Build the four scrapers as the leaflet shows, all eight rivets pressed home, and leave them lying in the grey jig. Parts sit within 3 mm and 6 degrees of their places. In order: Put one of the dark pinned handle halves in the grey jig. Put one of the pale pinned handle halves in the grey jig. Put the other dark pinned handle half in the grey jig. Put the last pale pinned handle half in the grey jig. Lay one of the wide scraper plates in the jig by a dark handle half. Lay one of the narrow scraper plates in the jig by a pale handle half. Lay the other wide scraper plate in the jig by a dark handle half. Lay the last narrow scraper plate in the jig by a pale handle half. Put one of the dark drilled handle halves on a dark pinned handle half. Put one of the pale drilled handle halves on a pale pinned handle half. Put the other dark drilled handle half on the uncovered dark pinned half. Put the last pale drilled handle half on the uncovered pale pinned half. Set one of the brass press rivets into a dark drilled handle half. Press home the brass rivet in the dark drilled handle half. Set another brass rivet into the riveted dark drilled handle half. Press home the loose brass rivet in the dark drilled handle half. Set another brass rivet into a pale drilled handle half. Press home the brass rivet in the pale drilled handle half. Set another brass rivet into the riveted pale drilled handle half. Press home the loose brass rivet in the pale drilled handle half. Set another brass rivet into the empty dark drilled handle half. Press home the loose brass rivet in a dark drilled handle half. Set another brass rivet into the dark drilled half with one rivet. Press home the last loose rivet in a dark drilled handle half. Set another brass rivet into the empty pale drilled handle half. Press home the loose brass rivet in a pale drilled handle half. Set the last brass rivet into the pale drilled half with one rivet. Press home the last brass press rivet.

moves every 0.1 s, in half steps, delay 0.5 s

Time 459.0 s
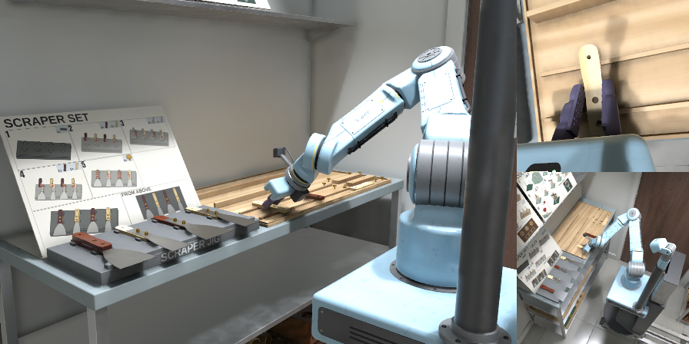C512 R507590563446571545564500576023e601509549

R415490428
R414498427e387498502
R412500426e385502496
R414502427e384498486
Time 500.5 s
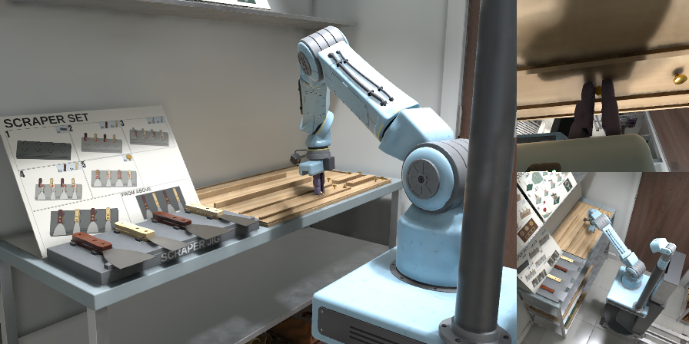C512 R543593602507600495558500581010e534499536

R448462443508500510500
R434486427511502513500e490442435
R429498420512502514500
R429500417512502514500
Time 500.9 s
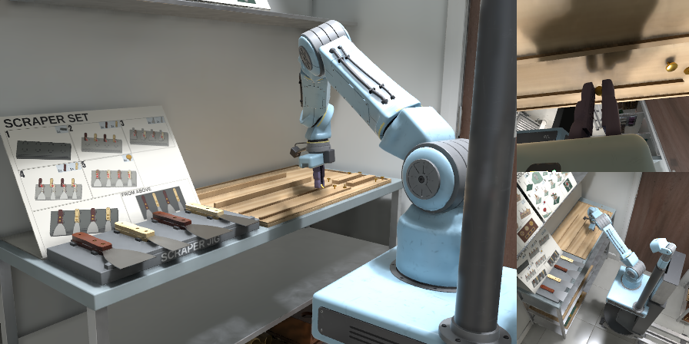C512 R542586601506600496558500581010e534496535

R428500419511500516500
R429498420511500516500
R429498420511502516500
R428500419512502514500
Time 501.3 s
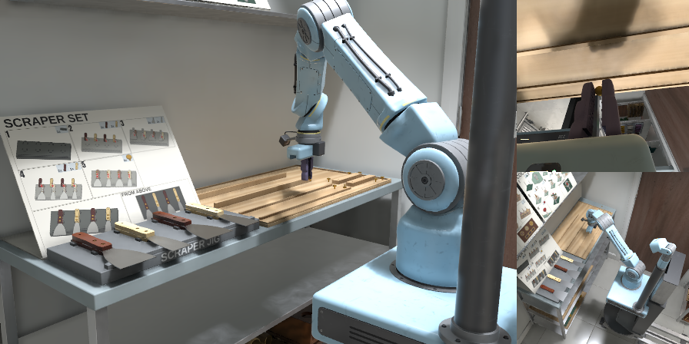C512 R530580588498600503559499581010e532483522

R428500419512500514500
R429498420511500516500
R429498417511502516500
R429500420511502516500
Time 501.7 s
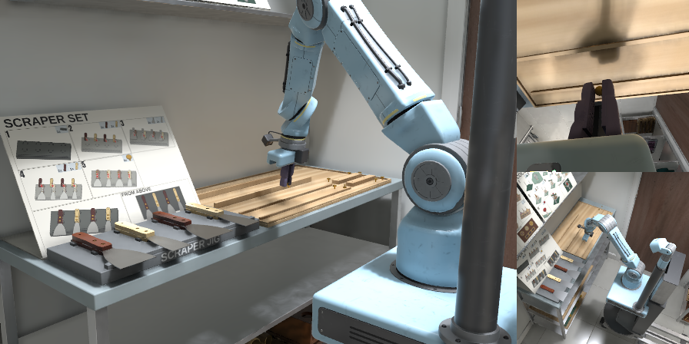C512 R515580570486598512560498580010e531474509

R439500430511500513500
R449498441507500511500
R451498442507500511500e523498523
R442498434509502512500
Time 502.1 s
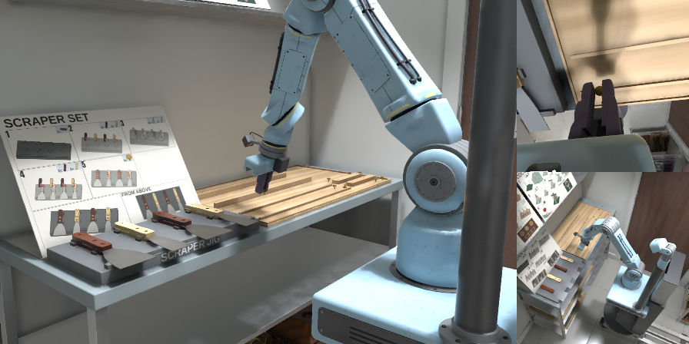C512 R499580552475595521561498579010e531468498

R434498427510502515500
R429498420511500516500
R433498425511500516500
R459500452
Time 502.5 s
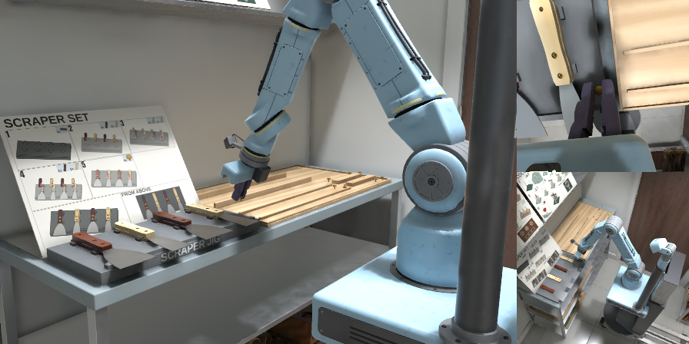C512 R486580537467590528562498579010e535465496

R486500485502500504500
hold
hold
R470502465506500506500
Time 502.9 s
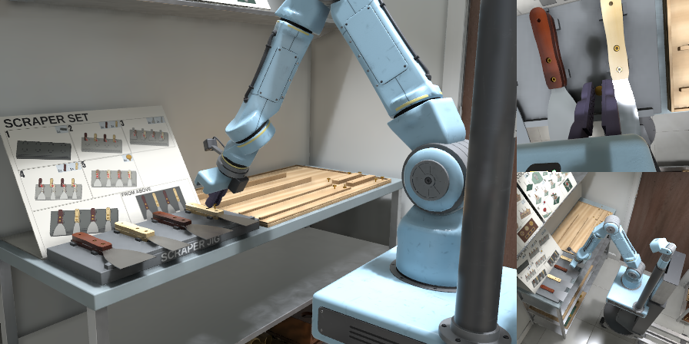C512 R472579521458583536562498578010e534466498

R439500430509500512500
R426500413512500514500
R430500418511502516500
R430500418511502516500
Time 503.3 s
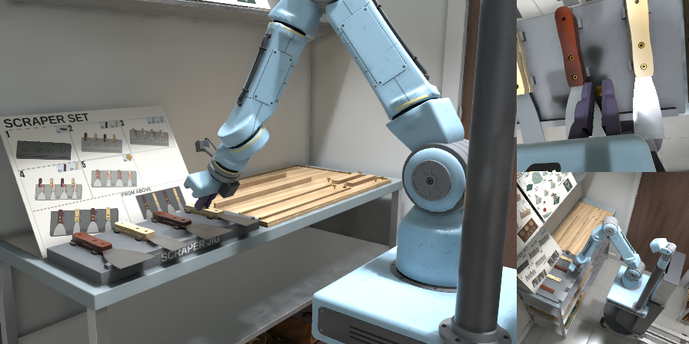C512 R469579517456581538563498578010e531467497

R433498422512500514500
R440498429511500513500
R446498435509500512500
R453498443507500511500
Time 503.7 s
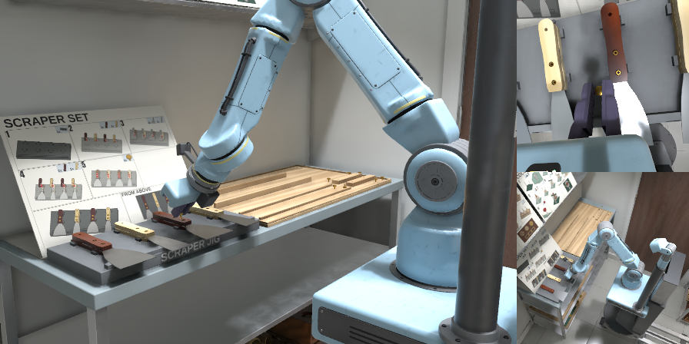C512 R456579503449574543563498577010e523470493

R455496447507500511500
R461496453508500510500
R467496459508500507500
R480498476
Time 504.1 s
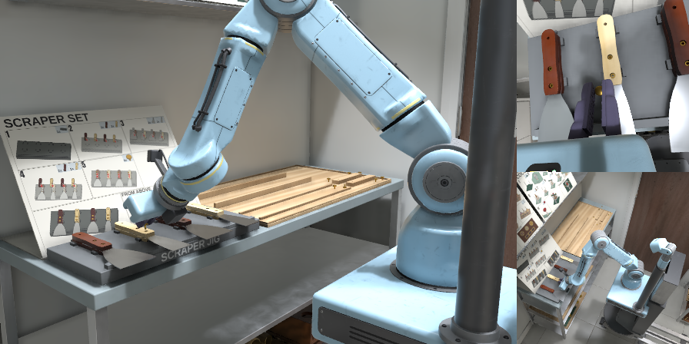C512 R442579487442565549564499577010e510476482

R492500493501500503500
hold
hold
R491506506
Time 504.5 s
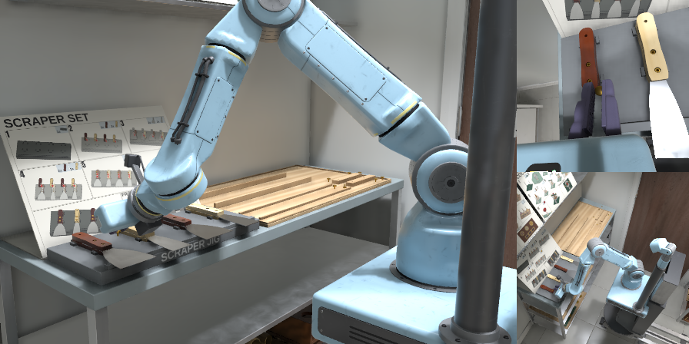C512 R433578475437557553564500577010e503481473

R483514513e489516514
R479518515
R482514515
R489510507
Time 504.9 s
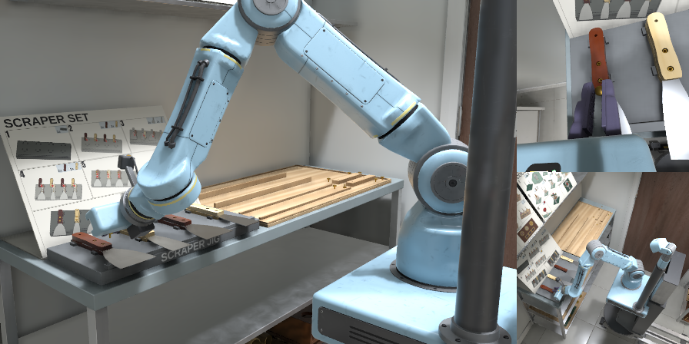C512 R431578473436556553564500577010e501482470

R496508502
R500506500
R501504498
R501504498
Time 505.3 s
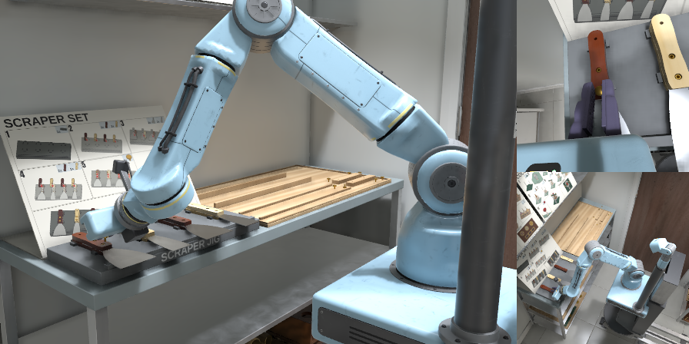C512 R427581476436556554564500576010e499485472

R500504500
R500504500
hold
hold
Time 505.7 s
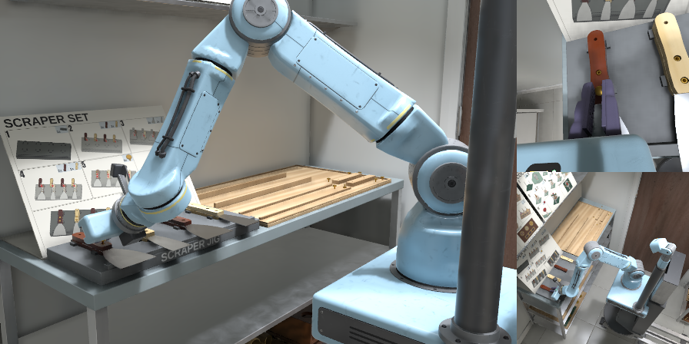C512 R426582477436556553564500577010e498487473

R500500500500500500511
hold
hold
hold
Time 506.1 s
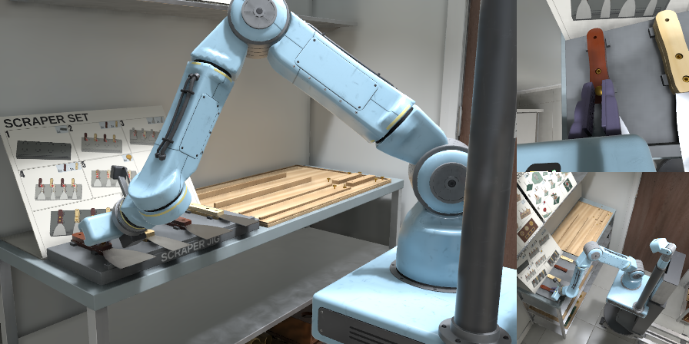C512 R426583477436556553564500577010e498488473

R500500500
R502500504
R504498505
R504490505
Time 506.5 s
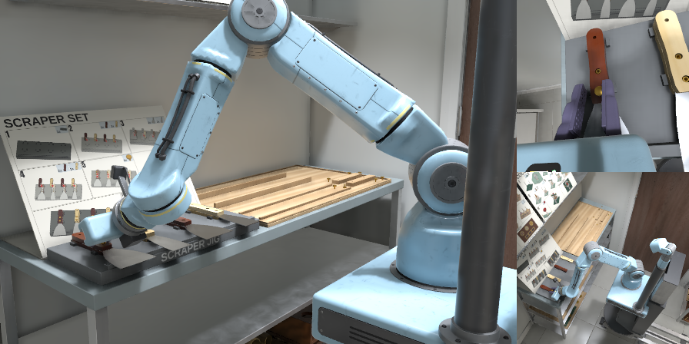C512 R427583477436556553564500577021e498488472

R500484500
R493490489
R488500481
R490510485
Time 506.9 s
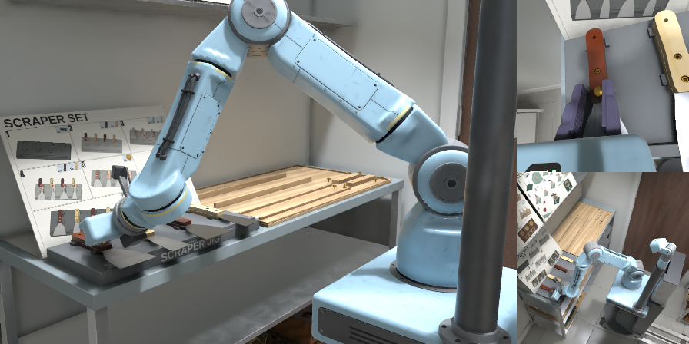C512 R427583477436556553564500577021e498488473

R495518497
R495522504
R494526506
R494526506
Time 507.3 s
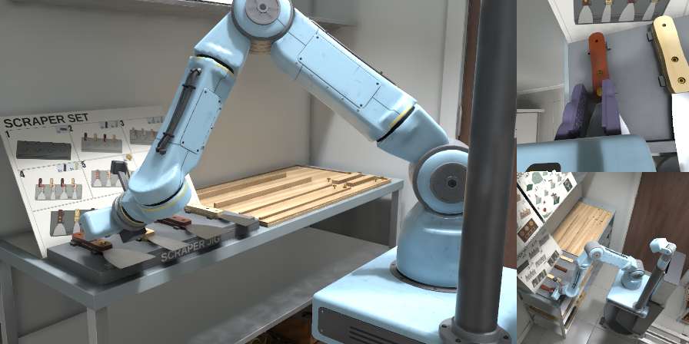C512 R426581476436556553564500577021e499486472

hold
hold
R497506501
R503488502496500495497
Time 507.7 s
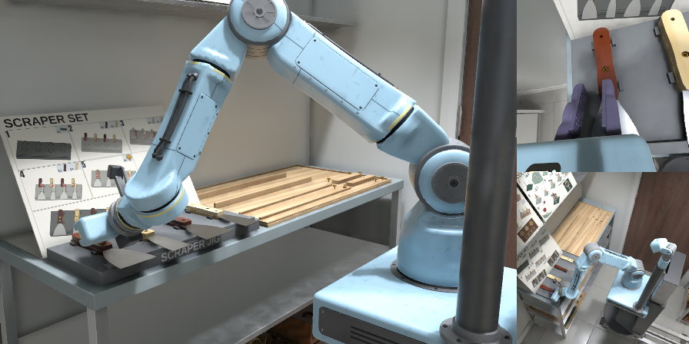C512 R425582475436555554565500576021e497488471

R523472523498500496500
R547464550e544456539
R564478572497500498500
R571492580
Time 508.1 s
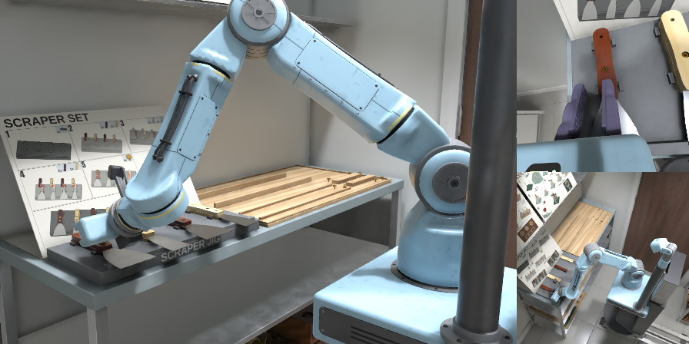C512 R425582475436554554565500576021e497488470

R574498582498500496500
R575502581
R576502583498500496500
R575500585
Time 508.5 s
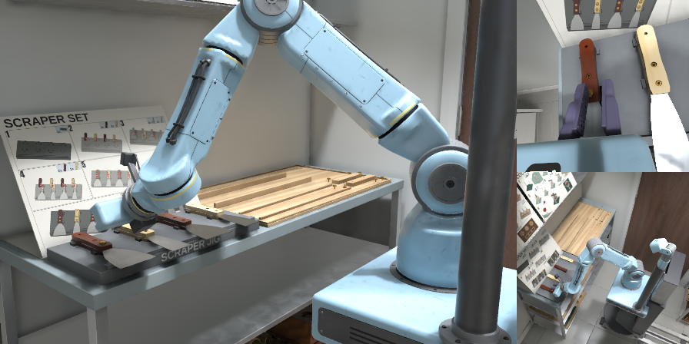C512 R432577482437556553565500576018e503482474

R575500585497500498500
R572500581
R557500560499500497500e545494553
R538502542499500497500e545504565
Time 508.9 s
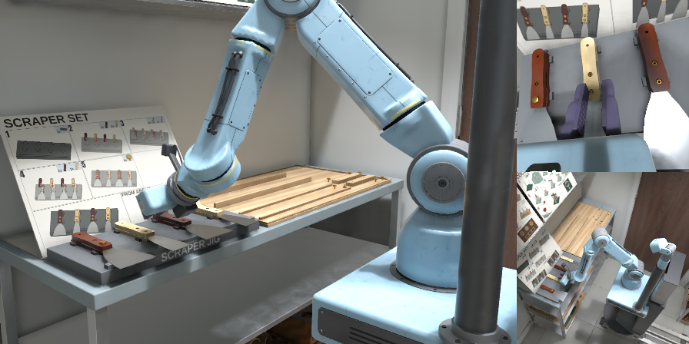C512 R449577500438559552564500577018e513475485

R530502535e550516579
R529500534e559522587
R529500534498500499500e565526586
R533500539e575532588
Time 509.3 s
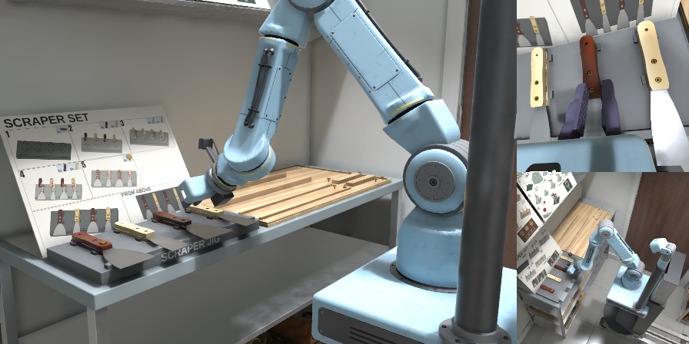C512 R465577517439560551564500577018e524471496

R538500542e583538587
R540500545498500499500e588540579
R542500546e590538564
R552500557498502499500e604536556
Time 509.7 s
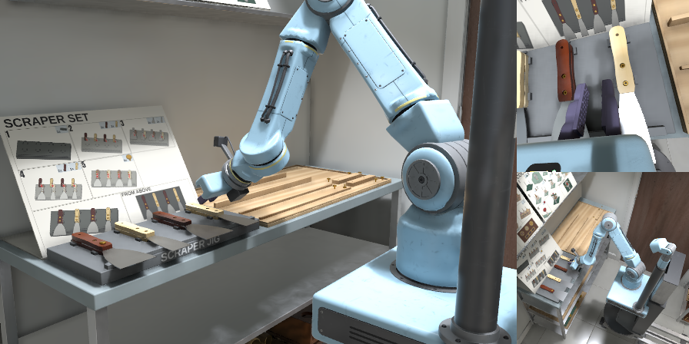C512 R472577525440561551564500577018e536474512

R562500571e612530542
R570500577498500499500e614520524
R575500581499500497500e616518514
R576500583498500496500e619530511
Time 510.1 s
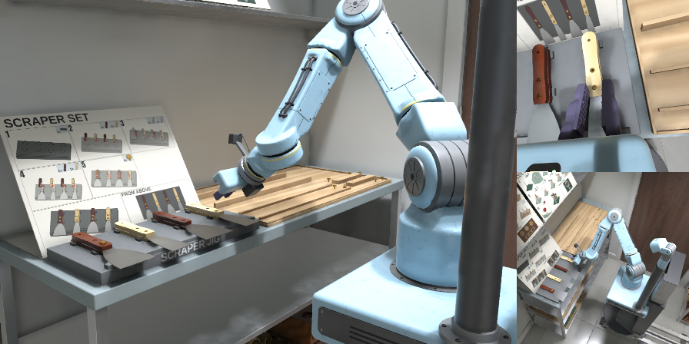C512 R480577534440563550564500577018e553481531

R576502583e618536506
R578500584498500499500e611536497
R576500583498500499500e593522486
R574500582498500496500e571508480
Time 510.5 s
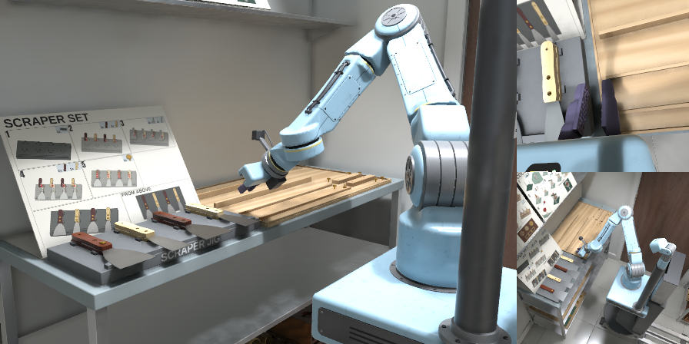C512 R494577549441564550565500576018e577487540

R574500582498500496500e557506479
R576502583
R578502584498500499500
R576500583498500496500
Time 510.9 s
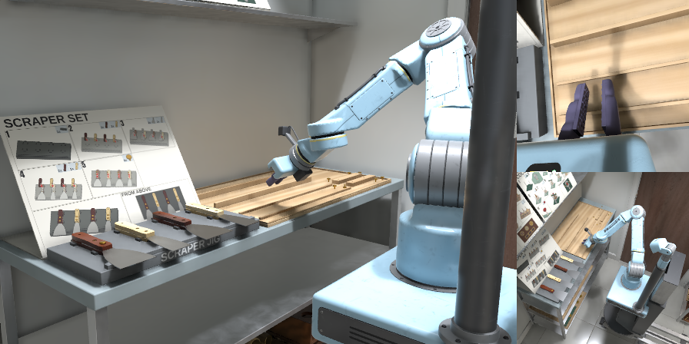C512 R511577568443566549565500576018e603494541

R575500581498500496500
R573504580498500496500
R573508580
R566516573499500497500
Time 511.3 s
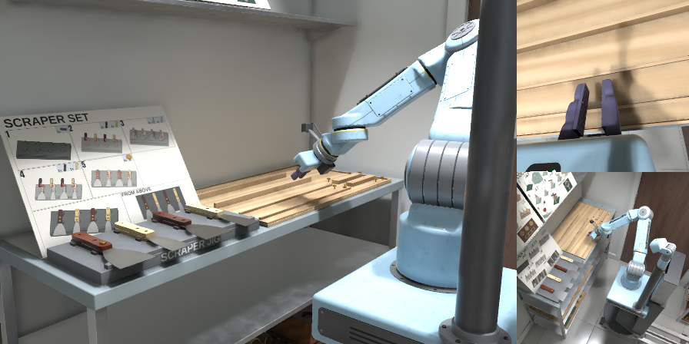C512 R527577586444568547564500576018e616496536

R559528564
R548536552
R536536541
R522524522
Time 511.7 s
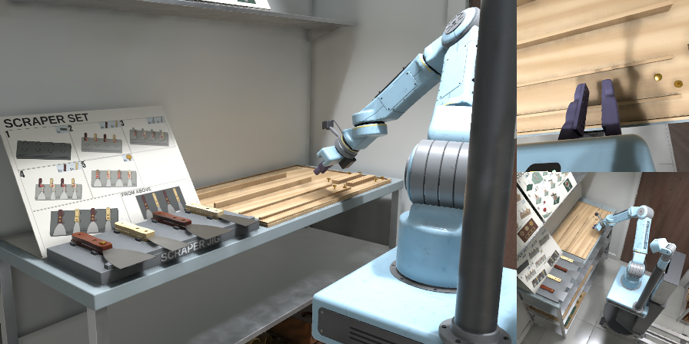C512 R544577604445570546565500576018e613490533

R508510507
hold
hold
R490512505
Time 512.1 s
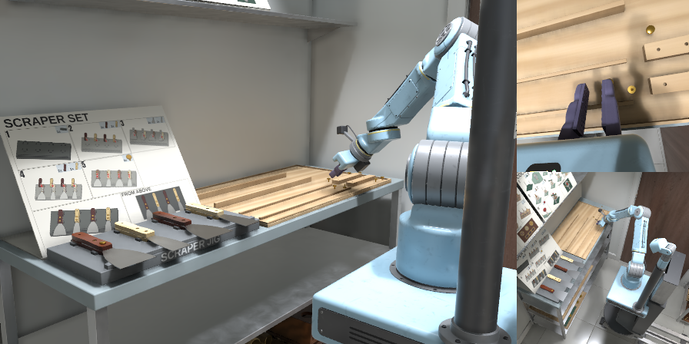C512 R556583617446570546564500576018e610494538

R480522509
R484524507498500499500
R495518501
R498510499
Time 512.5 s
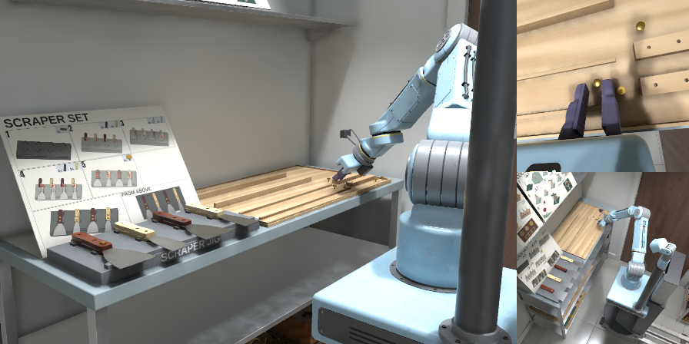C512 R558586619446570546565500576018e611497540

hold
hold
R500500500500500500482
hold
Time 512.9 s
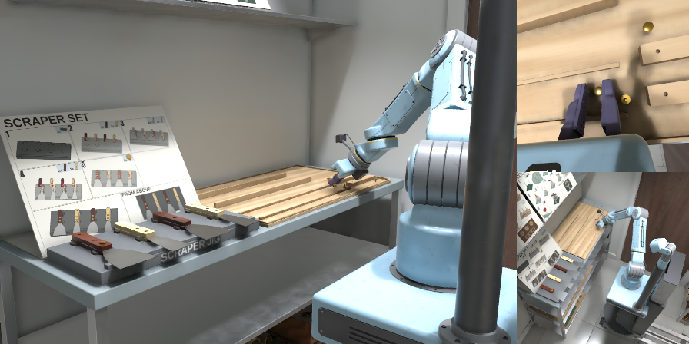C512 R555590621446571546565500576018e609500542

hold
hold
hold
hold
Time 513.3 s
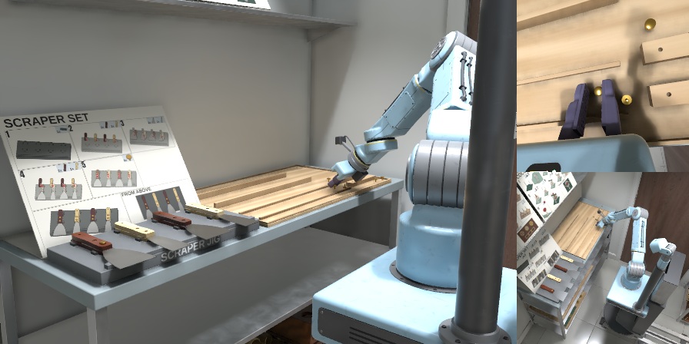C512 R555591621446571546565500576018e609501543

R499496497
R495474492
R486448485
R465436465
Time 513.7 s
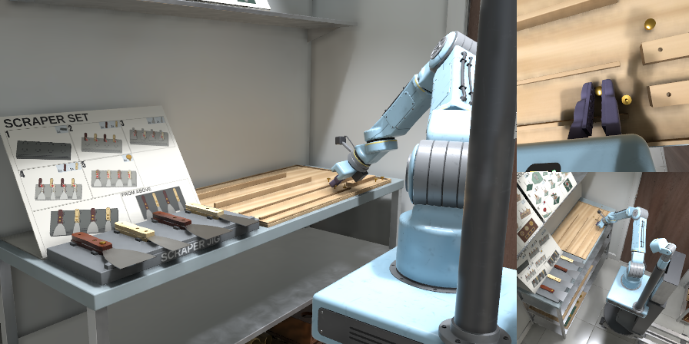C512 R555591621446571546565500576010e609501543

R447442445
R433464429
R428488422
R425500419
